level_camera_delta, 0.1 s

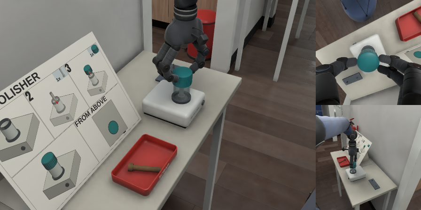R 68 561 838, 0 100 -1, -85 -1 -53, 52, tips 0 -39 165, 15 35 164, -15 35 163. Camera 1566, 0 63 78, 100 0 0

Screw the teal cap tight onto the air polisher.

R502466498501500503506t500495507i500505509m500504508
